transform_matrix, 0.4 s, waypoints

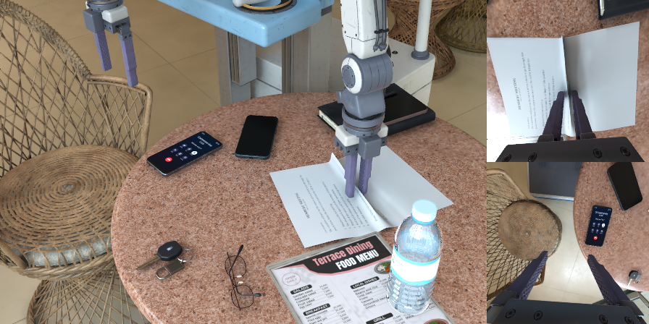R 600 107 175, 0 0 -100, 0 100 0, 80. L 400 539 13, 0 0 -100, -92 39 0, 15. Camera 1101 1035 733, -52 -60 -61, -73 68 -4
right matrix: -1.000 -0.001 0.000 0.600 -0.001 1.000 0.000 0.107 0.000 0.000 -1.000 0.175; gripper: 0.080
left matrix: -0.393 -0.920 0.002 0.400 -0.920 0.393 0.004 0.539 -0.004 0.000 -1.000 0.013; gripper: 0.015

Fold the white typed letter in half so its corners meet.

left matrix: -0.391 -0.920 0.002 0.400 -0.920 0.391 0.004 0.538 -0.004 0.000 -1.000 0.011; gripper: 0.012
